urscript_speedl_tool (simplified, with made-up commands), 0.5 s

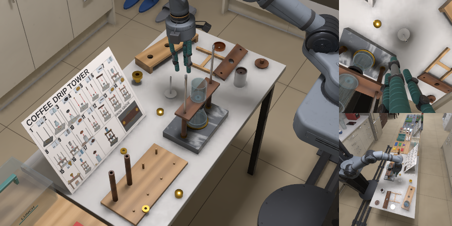R 53 1191 1293, 8 99 -9, -66 12 75, 34. Base. Camera 1369, 0 74 67, 100 0 0

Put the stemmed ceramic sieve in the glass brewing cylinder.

speedl(in_tool([0.025, 0.091, 0.040, -0.20, 0.00, 0.00]), a=5)
rq_move(187)
set_base([0.000, 0.000, 0.000])
